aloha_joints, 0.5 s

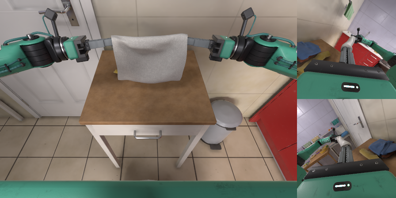R joints 84 65 -88 117 0 23 107, 561 -128 1047, 27 96 0, 90 -25 -36, 2. L joints 92 65 -97 117 10 24 98, 557 124 1046, 26 -97 0, -90 -24 36, 3. Torso joints 516. Base. Head 0 52. Camera 130 0 1300, 61 0 -79, 0 -100 0
[1.599, 1.133, -1.685, 2.042, 0.175, 0.410, 1.716, 0.02, 1.472, 1.138, -1.529, 2.033, 0.003, 0.407, 1.872, 0.02, 0.516, 0.000, 0.000, 0.000, 0.001, 0.908]

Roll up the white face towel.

[1.533, 1.157, -1.633, 2.134, 0.375, 0.190, 1.849, 0.00, 1.456, 1.163, -1.538, 2.128, 0.161, 0.182, 2.049, 0.00, 0.516, 0.000, 0.000, 0.000, 0.001, 0.906]
